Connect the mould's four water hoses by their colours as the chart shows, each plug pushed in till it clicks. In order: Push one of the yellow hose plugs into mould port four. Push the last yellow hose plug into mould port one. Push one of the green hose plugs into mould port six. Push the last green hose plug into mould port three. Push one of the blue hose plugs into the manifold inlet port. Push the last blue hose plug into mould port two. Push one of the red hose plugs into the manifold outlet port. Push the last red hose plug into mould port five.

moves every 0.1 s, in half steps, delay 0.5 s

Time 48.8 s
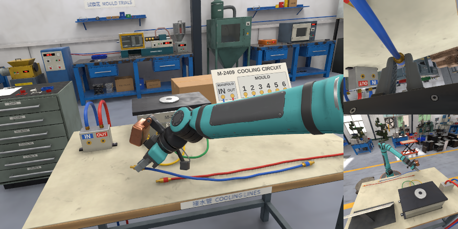C521 R465604408429568521471499404015

R396498585502554503500
R394498586503554503500
R395498587501554501500
R396498586503554500500
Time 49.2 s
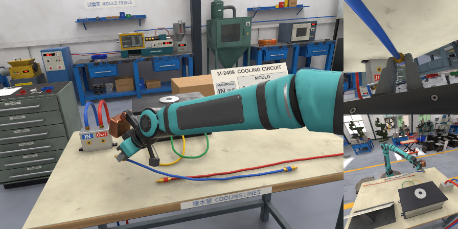C521 R446603423440568542442500418015

R397498586503554500500
R399500583503554499500
R403504582502554501500
R419526576502550501500
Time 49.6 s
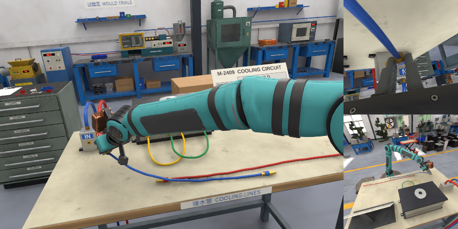C521 R431603435451567556424499435015

R440548566502544501500
R464552557502532501500
R483542549
R495522534
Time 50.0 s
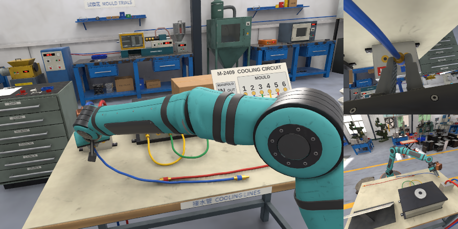C521 R415603448469567567409500458015

R500510518500504500500
hold
hold
hold
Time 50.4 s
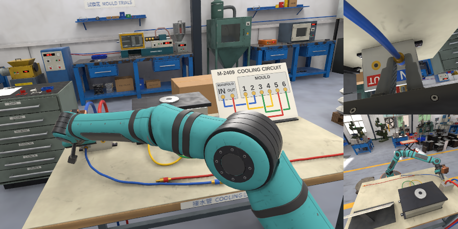C521 R405611460485567573402500481015

hold
hold
hold
R502494498
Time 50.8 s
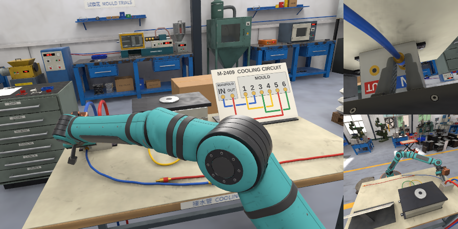C521 R404612462487567573402500482015

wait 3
R503494507
R502494513
R501494518
R498496520
R498496524
R497496526
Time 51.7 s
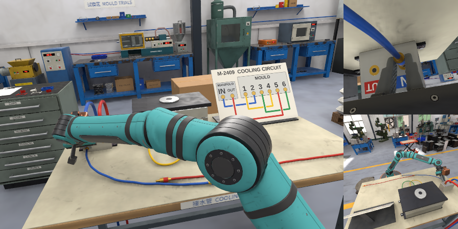C521 R404612462487567573402500482015

R499496528
R499496528502500500500
hold
hold
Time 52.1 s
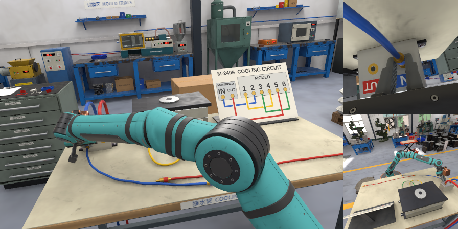C521 R404612465487567573402500482015

R501496504
R505496493
R506496491
hold
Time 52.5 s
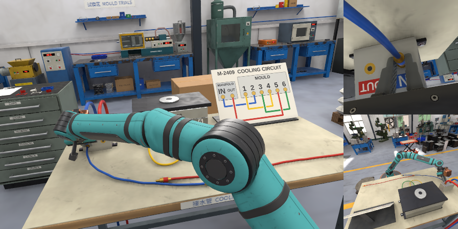C521 R403612467487568572402500482014

hold
hold
R507494495500502500516
hold
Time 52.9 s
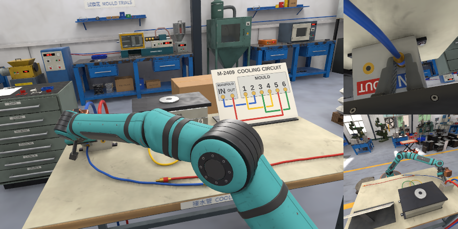C521 R403612468487568573402500482014

hold
hold
R501496496
R504482487500506500500
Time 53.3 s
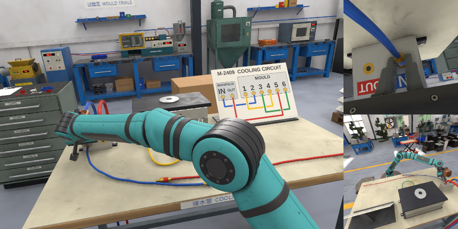C521 R403612468486567573402499482014

R513464472500512500500
R535446449500524500500
R562440431500536500500
R595454423500546500500
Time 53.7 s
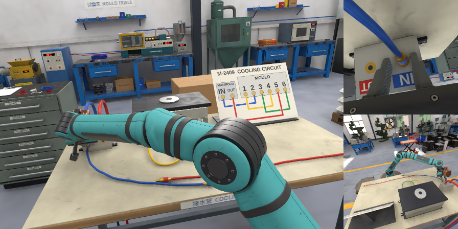C521 R404612467486567573402500482030

R621474424500552500500
R637490427500554498500
R645500427500556498500
R648502426500556498500
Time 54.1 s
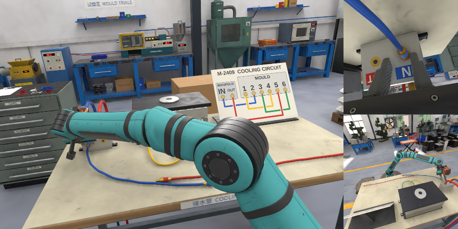C521 R407606461494567574400499492030

R649504426500556498500
R650502426499556498500
R649504424497556499500
R648504425497556499500
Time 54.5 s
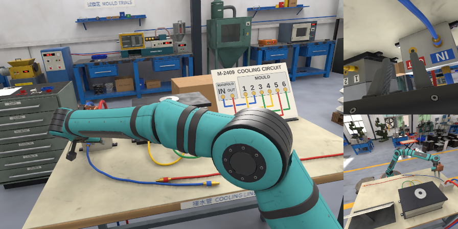C521 R424603451511567574401499516030

R647504423499558498500
R647504423499558498500
R646504421499558498500
R647504422499556498500
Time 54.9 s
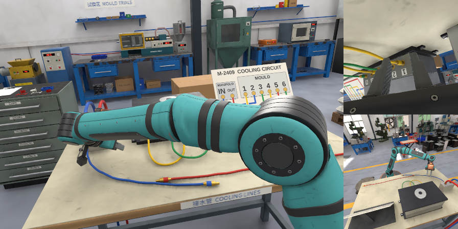C521 R449604439534567566411499546030

R646504420499556499500
R645504419498556499500
R643504420500556500500
R641504422500556500500
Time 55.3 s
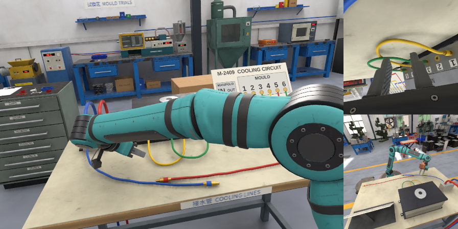C521 R471605427552567553429499570030

R632504424498554499500
R610502436498544499500
R585502450498534499500
R551500469
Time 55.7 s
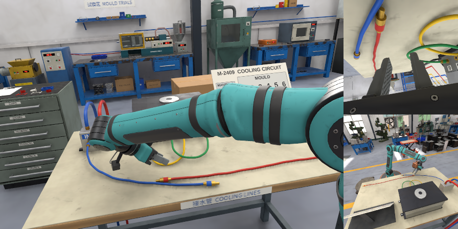C521 R490606417564567538449499586030

R529500483498512500500
R512498494
hold
hold
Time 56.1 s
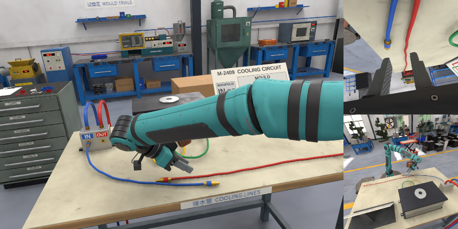C521 R511607405572567519475499597030

R516512499
R532526502500500500504
R552550504
R562566506
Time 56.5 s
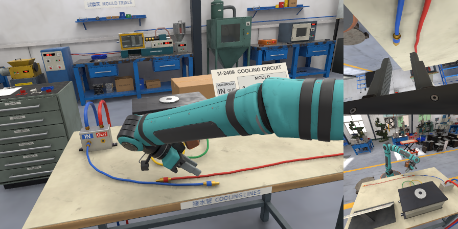C521 R514607403573567515480500598030

R555566503
R538558502
R518536500
hold
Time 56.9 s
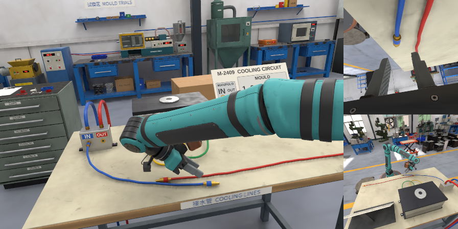C521 R516610403573567514480500598034

hold
R502500498502500500466
hold
hold
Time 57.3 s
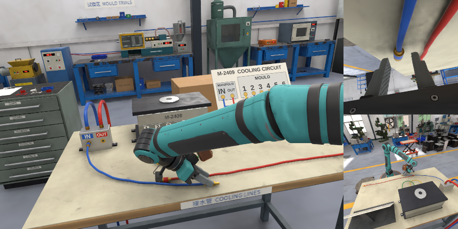C521 R524620404573567514480500598034

hold
hold
hold
R498480508500494500500
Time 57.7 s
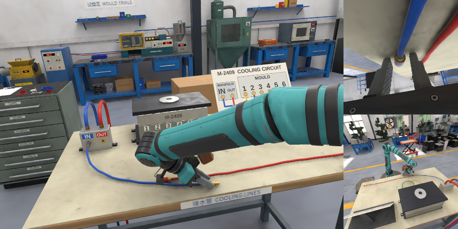C521 R524621404573567515480500598019

R493460517500488500500
R483430535500476502500
R472408551500466502500
R463406565500458500500
R456418575500452500500
R453442581501450498500
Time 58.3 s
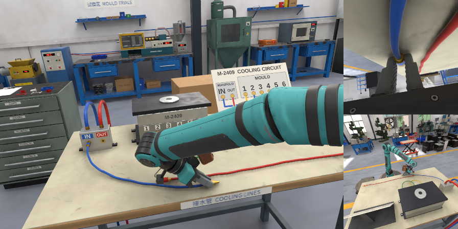C521 R524621404573566515480500598014

R451462583502448501500
R449480584502446501500
R447490583502446501500
R449496582502446501500
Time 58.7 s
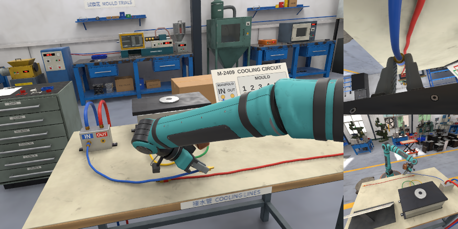C521 R520610411570567525466500594014

R448498582502446501500
R447500582501446501500
R447500581501446501500
R447500581501446502500
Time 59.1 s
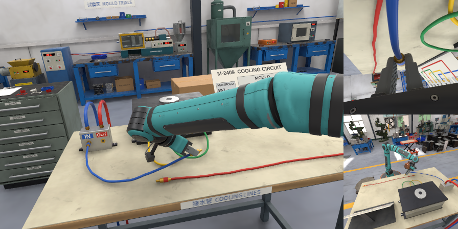C521 R513602424561567543442501582014

R445500579501446502500
R444500579501446502500
R445500579501446502500
R446500579501446502500
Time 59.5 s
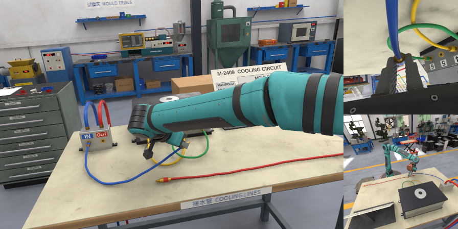C521 R504602436547567558422501562014

R445500577501446502500
R447502577502446501500
R448510574502448502500
R455530567502450502500
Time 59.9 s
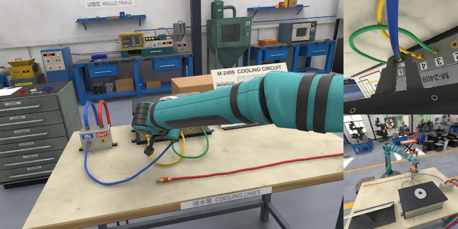C521 R496602449529567568407501538014

R464548559500456502500
R475550551500468502500
R486542547500480502500
R492524531
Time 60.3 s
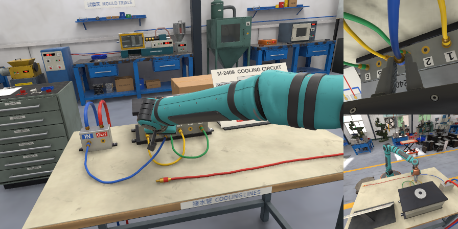C521 R486603463506567574400501507014

hold
hold
R502498500
hold
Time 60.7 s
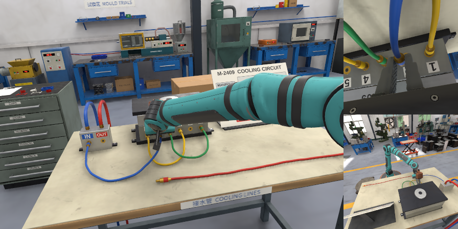C521 R480609471490567574401501487014

hold
hold
R501496504
R500496510
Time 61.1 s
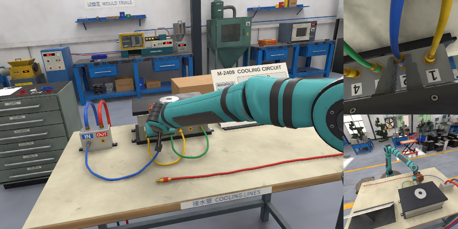C521 R479612475487567573402500482014

R499496516
R498496520
R498496524
R497496526
R497496528
R497496528
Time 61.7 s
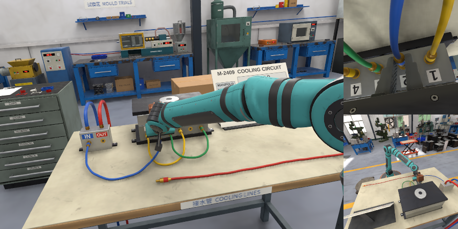C521 R479612476487567573402500483014

R498496522
R499498518
R502498502
R503496492
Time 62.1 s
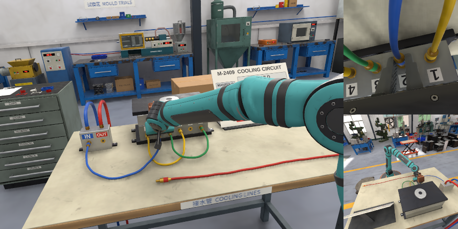C521 R478612479487567573402500483014

R504496490
hold
R503496492
hold
